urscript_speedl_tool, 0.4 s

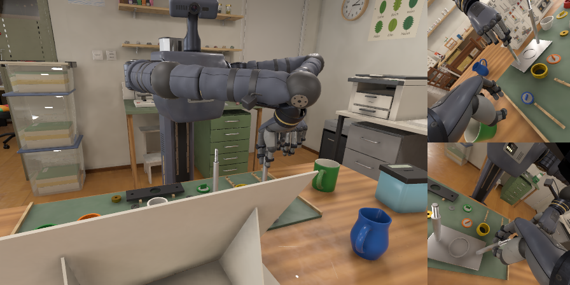R 144 240 592, -1 100 0, -15 0 99, 6, tips 15 36 123, 23 57 125, 6 57 124, -10 41 64, -21 40 58. L 248 269 768, -1 100 0, -4 0 100, 27, tips 15 -26 124, 23 -68 125, 7 -68 125, -10 -40 66, -21 -39 60. Base. Camera 411, 1 31 95, 100 -2 0

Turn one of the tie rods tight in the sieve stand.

speedl(in_tool([0.001, 0.000, 0.001, 0.01, 0.00, 1.63]), a=5) # right
rq_move(255) # right
set_thumb([0.001, 0.004, -0.001]) # right
set_index([0.000, 0.000, 0.000]) # right
set_middle([0.000, 0.000, 0.000]) # right
set_ring([0.000, 0.000, -0.007]) # right
set_little([-0.001, 0.000, -0.007]) # right
speedl(in_tool([0.000, 0.000, 0.000, 0.00, 0.00, 0.00]), a=5) # left
rq_move(183) # left
set_thumb([0.000, 0.000, 0.000]) # left
set_index([0.000, 0.000, 0.000]) # left
set_middle([0.000, 0.000, 0.000]) # left
set_ring([0.000, 0.000, 0.000]) # left
set_little([0.000, 0.000, 0.000]) # left
set_base([0.000, 0.000, 0.000])
